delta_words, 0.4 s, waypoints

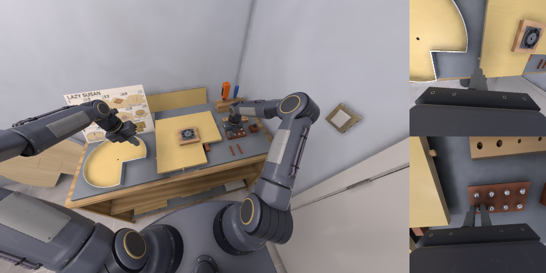R 168 694 554, 0 100 0, 97 0 26, 12. L -329 538 380, 26 96 6, 93 -26 25, 0. Base. Head -14 52. Camera 739, 0 79 62, 100 0 0

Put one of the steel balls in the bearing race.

R left 29 up 61 near 3 close 12 L right 0 open 1 B500500500
